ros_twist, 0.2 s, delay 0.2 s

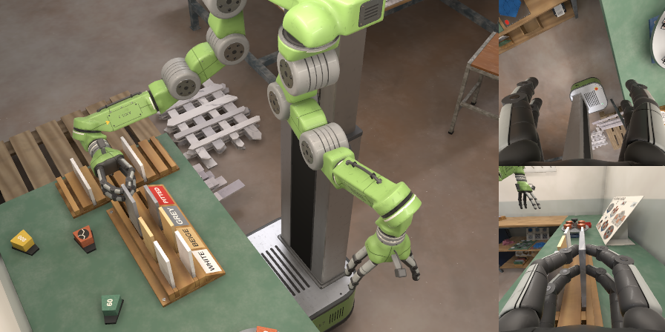R 518 -18 180, 0 99 -14, 100 0 0, 3, tips 19 -8 146, 18 11 146, -18 11 146, -18 -8 146. L 135 578 217, 0 0 -100, 91 -41 0, 126, tips 18 74 147, 18 -74 147, -18 -74 147, -18 74 147. Base. Camera 775 1119 1447, -34 -59 -73, -85 53 -4

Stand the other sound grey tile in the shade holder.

right_twist: {linear: {x: -0.004, y: -0.002, z: -0.005}, angular: {x: 0.00, y: 0.00, z: 0.00}}
right_gripper: {position: 0.000}
right_thumb: {thumb_x: 0.000, thumb_y: 0.000, thumb_z: 0.000}
right_index: {index_x: 0.000, index_y: 0.000, index_z: 0.000}
right_middle: {middle_x: 0.000, middle_y: 0.000, middle_z: 0.000}
right_ring: {ring_x: 0.000, ring_y: 0.000, ring_z: 0.000}
left_twist: {linear: {x: 0.000, y: 0.000, z: 0.000}, angular: {x: 0.00, y: 0.00, z: 0.00}}
left_gripper: {position: 0.126}
left_thumb: {thumb_x: 0.000, thumb_y: 0.000, thumb_z: 0.000}
left_index: {index_x: 0.000, index_y: 0.000, index_z: 0.000}
left_middle: {middle_x: 0.000, middle_y: 0.000, middle_z: 0.000}
left_ring: {ring_x: 0.000, ring_y: 0.000, ring_z: 0.000}
cmd_vel: {linear: {x: 0.000, y: 0.000}, angular: {z: 0.00}}
